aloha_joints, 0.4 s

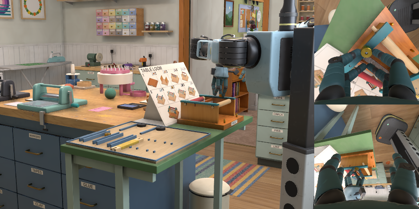R joints -58 135 42 74 -32 77 -9, 521 -262 188, -14 46 -88, -95 -30 0, 112, tips 19 -66 131, 19 66 131, -19 66 131, -19 -66 131. L joints 91 -5 -93 55 -92 90 -139, 529 -48 130, 4 8 -100, -94 34 -1, 22, tips 19 19 130, 19 -20 131, -19 -7 127, -19 8 127. Torso joints 732. Base. Camera -1029 1111 435, 87 -46 -18, -46 -89 0
[1.585, -0.084, -1.629, 0.968, -1.605, 1.576, -2.433, 0.20, 0.019, 0.019, 0.130, 0.019, -0.020, 0.131, -0.019, -0.007, 0.127, -0.019, 0.008, 0.127, -1.018, 2.353, 0.736, 1.291, -0.559, 1.351, -0.160, 1.00, 0.019, -0.066, 0.131, 0.019, 0.066, 0.131, -0.019, 0.066, 0.131, -0.019, -0.066, 0.131, 0.732, 0.000, 0.000, 0.000]

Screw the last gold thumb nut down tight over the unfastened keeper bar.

[1.599, -0.076, -1.613, 0.968, -1.586, 1.599, -2.348, 0.36, 0.018, 0.029, 0.131, 0.019, -0.029, 0.131, -0.019, -0.027, 0.130, -0.019, 0.027, 0.130, -1.018, 2.353, 0.736, 1.291, -0.559, 1.351, -0.160, 1.00, 0.019, -0.066, 0.131, 0.019, 0.066, 0.131, -0.019, 0.066, 0.131, -0.019, -0.066, 0.131, 0.732, 0.000, 0.000, 0.000]
